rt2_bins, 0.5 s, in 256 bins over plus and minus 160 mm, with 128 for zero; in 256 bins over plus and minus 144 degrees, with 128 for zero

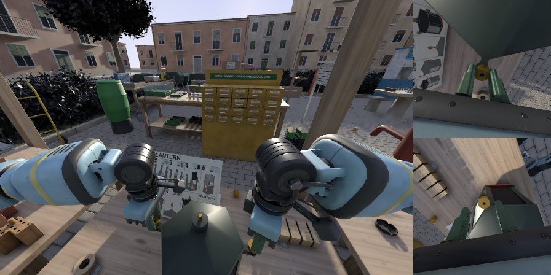R 379 -113 1007, 0 0 -100, -88 48 0, 46. L 430 162 964, 1 0 -100, -99 13 -1, 24. Base. Camera 197 4 1360, 88 3 -47, 4 -100 0

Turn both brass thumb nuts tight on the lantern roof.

0 128 132 127 128 128 132 148 128 128 128 128 128 128 211 128 128 128
